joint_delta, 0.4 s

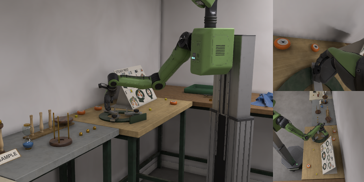R joints 17 36 80 -97 87, 464 -513 40, 2 4 -100, -12 -99 -4, 30, tips 16 23 125, 25 66 125, 7 69 125, -10 43 55. Torso joints 812. Base. Camera 1032 1471 537, -35 -92 -18, -93 36 1

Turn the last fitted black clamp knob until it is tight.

R500499498501500517t499493500i499510500m500507501r500498508 B500500500
